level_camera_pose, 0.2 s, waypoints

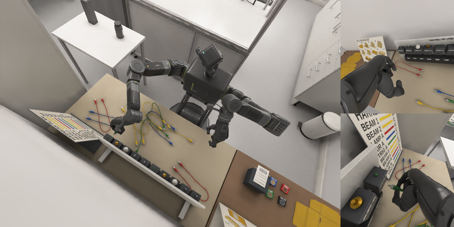R -242 967 330, -13 92 -38, -84 10 54, 1, tips 17 35 105, 19 57 107, 7 45 63, -10 42 56, -22 42 51. L 269 780 249, -28 96 -2, -7 0 100, 19, tips 17 -23 106, 17 -70 107, 6 -44 74, -10 -40 66, -21 -39 59. Base. Camera 1105, 8 89 44, 100 -9 0
R439742332487592462416510554001t500500500i500500500m500500500r500500500l500500500 L567695312472596498493500600019t500500500i500500500m500500500r500500500l500500500 B500500500

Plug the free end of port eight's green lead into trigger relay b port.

R438742330487592462416510554001t502518489i504483489l501499501 L567695312473596498494500600019t500500501i500499500
